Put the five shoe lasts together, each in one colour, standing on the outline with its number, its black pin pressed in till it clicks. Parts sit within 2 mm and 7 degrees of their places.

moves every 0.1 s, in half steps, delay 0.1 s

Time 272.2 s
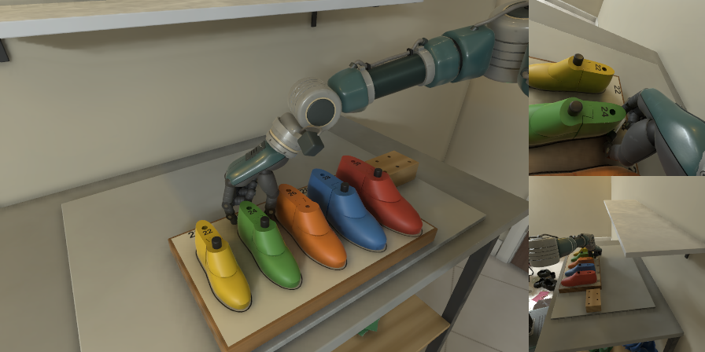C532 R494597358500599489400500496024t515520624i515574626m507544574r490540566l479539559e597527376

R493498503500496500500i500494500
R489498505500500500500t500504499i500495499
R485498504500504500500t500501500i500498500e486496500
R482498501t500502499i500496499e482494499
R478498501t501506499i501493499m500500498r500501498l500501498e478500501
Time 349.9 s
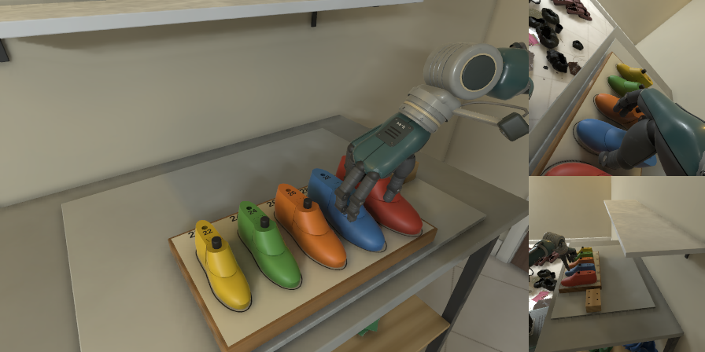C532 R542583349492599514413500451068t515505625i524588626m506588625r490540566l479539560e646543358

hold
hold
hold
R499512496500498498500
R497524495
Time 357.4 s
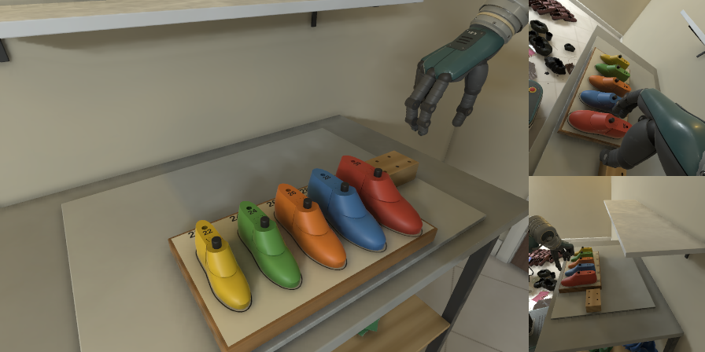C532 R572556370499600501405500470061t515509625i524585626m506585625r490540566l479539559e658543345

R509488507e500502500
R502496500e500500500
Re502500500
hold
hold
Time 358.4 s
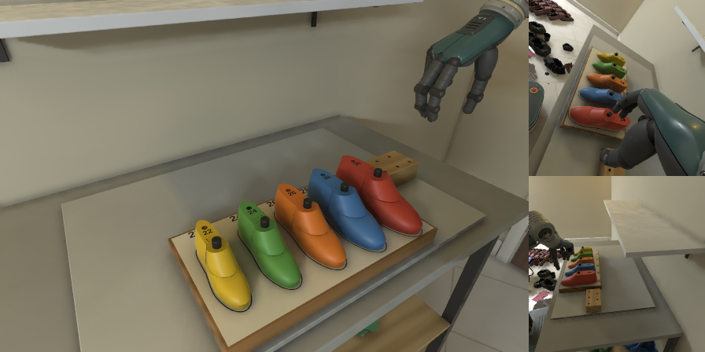C532 R575553373500600499404500472061t515509625i524585626m506585625r490540566l479539559e657543346

hold
hold
hold
hold
hold
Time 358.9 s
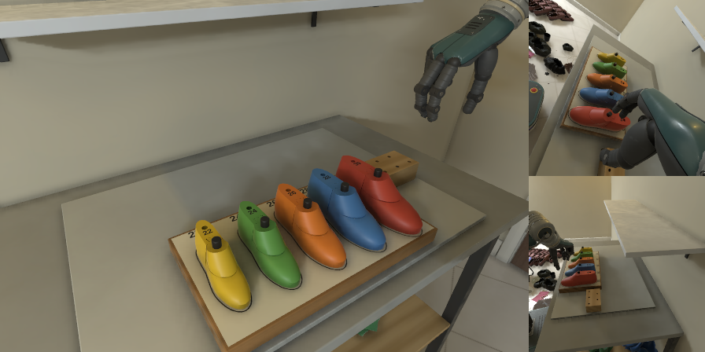C532 R575553373500600499404500472061t515509625i524585626m506585625r490540566l479539559e657543346

done
